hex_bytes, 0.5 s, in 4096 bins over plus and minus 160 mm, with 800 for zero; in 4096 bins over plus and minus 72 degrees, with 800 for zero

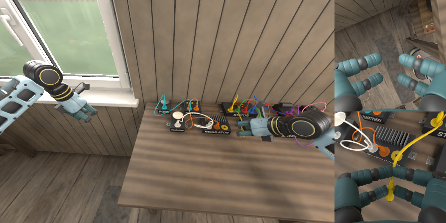R 310 421 356, -34 74 58, 93 16 34, 0, tips 19 -2 107, 19 8 107, -19 12 108, -19 -10 107. L -338 383 374, 7 98 16, 91 0 -42, 22, tips 19 19 109, 19 -19 109, -19 -19 109, -19 19 109. Base. Camera 527, 0 68 74, 100 0 0

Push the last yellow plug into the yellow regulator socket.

54B8499ED63D4D1A68FFF800800800800800800800800800800800800800800800800800800CD6800800800800800800800800800800800800800800800
